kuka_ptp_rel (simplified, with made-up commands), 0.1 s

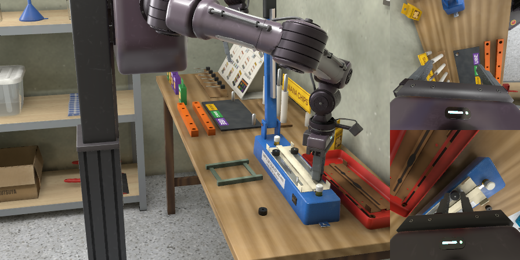R joints 79 44 -106 94 -66 -10 -3, 460 -220 84, -1 0 -100, -62 -78 1, 27. L joints 133 79 -131 126 -74 3 -150, 412 303 280, 19 -11 -98, -94 27 -22, 110. Torso joints 794. Base. Camera -105 -1372 726, 18 91 -38, 98 -20 -1

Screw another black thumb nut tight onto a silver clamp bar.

R: PTP_REL {A1 1.07, A2 -0.39, A3 -1.58, A4 0.09, A5 0.73, A6 0.50, A7 -12.25}
